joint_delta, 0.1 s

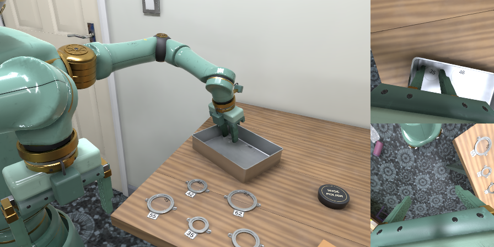R joints 124 19 -95 93 -106 110 -133, 502 -46 171, 0 0 -100, 15 99 0, 110. L joints 89 90 -83 107 -139 99 64, 433 554 18, 7 27 -96, 97 -25 0, 34. Torso joints 208. Camera 828 -180 510, -55 69 -48, 78 62 0

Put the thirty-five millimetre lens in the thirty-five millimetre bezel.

R500501500501500500500500 L508502511505495524486497
